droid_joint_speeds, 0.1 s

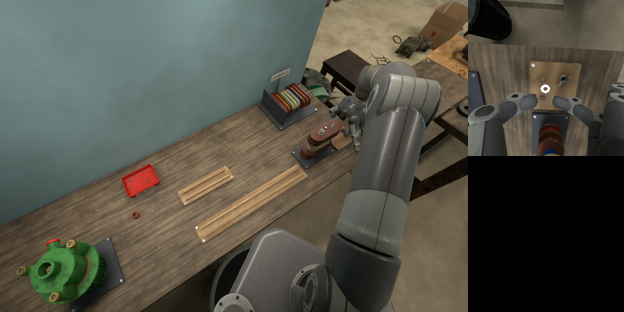R joints -9 62 -7 64 -9 63 102, 757 64 49, 0 0 -100, -48 -88 0, 25, tips 0 -27 158, 30 120 161, 0 22 160, -30 124 158. Torso joints 794. Base. Head 29 60. Camera -2 189 846, 44 24 -87, 49 -87 0

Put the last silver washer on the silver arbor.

[0.00, 0.12, 0.01, -0.02, 0.05, -0.13, 0.04, 0.91, 0.000, 0.041, -0.013, 0.000, -0.030, 0.029, 0.000, -0.072, -0.030, 0.000, -0.030, 0.030, 0.000, 0.000, 0.000, 0.00, 0.00, 0.00]
